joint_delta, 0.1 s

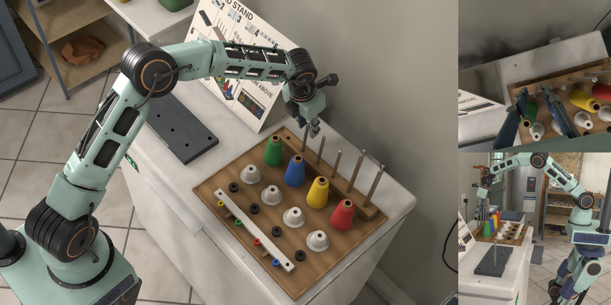R joints -10 48 -34 74 33 51 -24, 696 -104 153, 26 -3 -97, -9 -100 0, 34. Torso joints 398. Base. Camera -35 -553 1209, 40 42 -82, 72 -70 -1

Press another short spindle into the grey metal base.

R502514507510511478491488 B500500500
